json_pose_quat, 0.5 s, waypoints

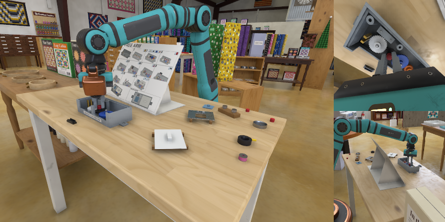R 808 -171 43, 0 0 -100, -76 64 0, 15. Base. Camera 1200 398 277, -78 -52 -36, -56 82 4
{"arm": {"position": [0.808, -0.171, 0.043], "rotation": [0.001, -0.421, 0.907, -0.001], "gripper": 0.015}, "base": [0.000, 0.000, 0.000]}

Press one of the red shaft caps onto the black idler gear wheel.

{"arm": {"position": [0.808, -0.170, 0.046], "rotation": [0.000, -0.421, 0.907, 0.004], "gripper": 0.030}}
